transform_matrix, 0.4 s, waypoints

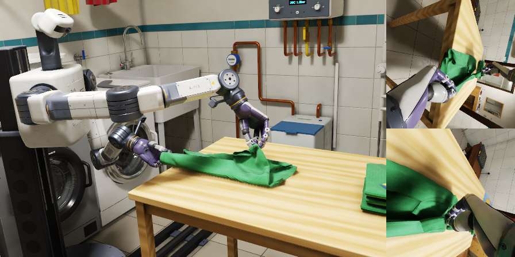R 765 -250 887, 3 -62 -79, 80 48 -35, 0, tips 15 39 125, 21 53 126, 3 51 125, -12 47 122, -27 49 109. L 470 -141 843, 59 -78 21, -63 -28 73, 0, tips 16 -41 125, 21 -54 126, 4 -46 125, -13 -47 122, -27 -49 109. Base. Camera 704 -1453 1314, -10 95 -28, 99 8 -7
right matrix: -0.596 0.802 0.029 0.765 0.621 0.483 -0.617 -0.250 -0.509 -0.350 -0.786 0.887; gripper: 0.000; thumb: 0.015 0.039 0.125; index: 0.021 0.053 0.126; middle: 0.003 0.051 0.125; ring: -0.012 0.047 0.122; little: -0.027 0.049 0.109
left matrix: 0.511 -0.625 0.590 0.470 0.562 -0.277 -0.779 -0.141 0.651 0.730 0.210 0.843; gripper: 0.000; thumb: 0.016 -0.041 0.125; index: 0.021 -0.054 0.126; middle: 0.004 -0.046 0.125; ring: -0.013 -0.047 0.122; little: -0.027 -0.049 0.109
base: 0.000 0.000 0.000

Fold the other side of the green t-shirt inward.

right matrix: -0.602 0.798 0.024 0.770 0.578 0.457 -0.676 -0.241 -0.550 -0.393 -0.737 0.865; thumb: 0.020 0.078 0.104; index: 0.019 0.029 0.115; middle: 0.005 0.041 0.120
left matrix: 0.619 -0.470 0.629 0.473 0.669 -0.105 -0.736 -0.137 0.412 0.876 0.250 0.834; thumb: 0.020 -0.078 0.104; index: 0.019 -0.031 0.115; middle: 0.005 -0.037 0.119; little: -0.027 -0.048 0.109
